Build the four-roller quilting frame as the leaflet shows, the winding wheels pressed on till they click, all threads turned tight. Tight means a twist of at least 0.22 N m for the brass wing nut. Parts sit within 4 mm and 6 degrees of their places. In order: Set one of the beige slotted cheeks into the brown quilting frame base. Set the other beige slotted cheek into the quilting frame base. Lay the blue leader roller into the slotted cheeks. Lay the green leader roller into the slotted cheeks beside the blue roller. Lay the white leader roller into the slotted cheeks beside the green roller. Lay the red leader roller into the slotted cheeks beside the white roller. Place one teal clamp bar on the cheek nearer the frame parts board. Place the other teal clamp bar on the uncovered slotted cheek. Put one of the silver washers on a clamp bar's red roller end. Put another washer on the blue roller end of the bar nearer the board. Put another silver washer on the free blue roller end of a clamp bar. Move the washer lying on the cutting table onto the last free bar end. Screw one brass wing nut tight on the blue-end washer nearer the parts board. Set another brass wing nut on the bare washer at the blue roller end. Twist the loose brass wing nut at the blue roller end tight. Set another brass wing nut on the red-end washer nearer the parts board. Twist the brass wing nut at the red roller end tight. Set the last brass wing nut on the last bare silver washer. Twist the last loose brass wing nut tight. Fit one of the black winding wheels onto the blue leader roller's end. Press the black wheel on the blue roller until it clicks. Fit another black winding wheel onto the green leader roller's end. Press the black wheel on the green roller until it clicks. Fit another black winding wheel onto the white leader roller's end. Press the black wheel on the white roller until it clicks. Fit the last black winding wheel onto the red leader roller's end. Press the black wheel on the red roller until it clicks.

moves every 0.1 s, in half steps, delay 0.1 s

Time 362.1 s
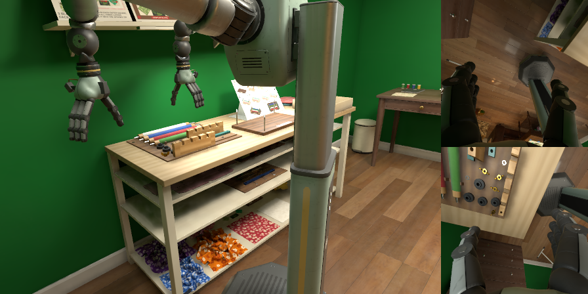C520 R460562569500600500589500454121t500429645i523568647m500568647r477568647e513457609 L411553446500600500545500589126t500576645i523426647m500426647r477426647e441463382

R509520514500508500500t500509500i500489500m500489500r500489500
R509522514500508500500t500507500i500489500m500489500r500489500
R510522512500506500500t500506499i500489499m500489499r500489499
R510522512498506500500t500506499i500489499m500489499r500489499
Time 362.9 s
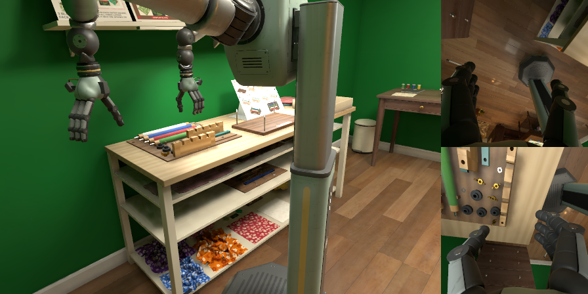C520 R462571574502600499583498444078t500447645i523542646m500542646r477542646e515463612 L411553446500600500545500589126t500576645i523426647m500426647r477426647e441463382

R511522515500506500500t500510500i500488500m500488500r500488500
R510520512500508500500t500510500i500488500m500488500r500488500
R510520512498508500500t500510500i500489500m500489500r500489500
R509520514498508500500t500510500i500495500m500495500r500495500
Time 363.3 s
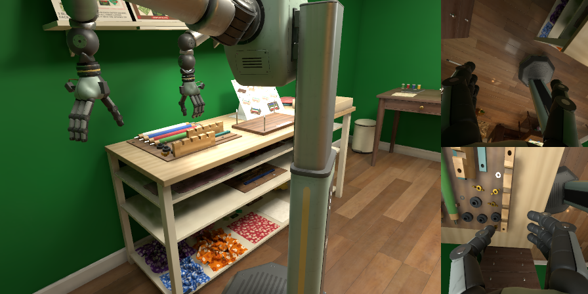C520 R464576577502600499580497440054t500457645i523529647m500529647r477529647e516467614 L411553446500600500545500589126t500576645i523426647m500426647r477426647e441463382

R509522514500508500500t500511500i500496500m500496500r500496500
R509522514500508500500t500512500
R511522515500506500500t500512500
R509520514500506500500t500506498i500495499m500495499r500495499
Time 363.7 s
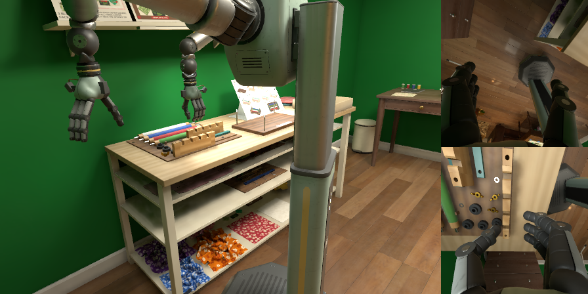C520 R465581580502600498576497435038t500469645i523524646m500524646r477524646e518470615 L411553446500600500545500589126t500576645i523426647m500426647r477426647e441463382

R510518512498508500500t500501500i500499500m500499500r500499500e502510502
R509520514498508500500t500502500e502508502
R509520514500508500500t500504500i500499500m500499500r500499500
R509522514500508500500t500513497i500495499m500495499r500495499
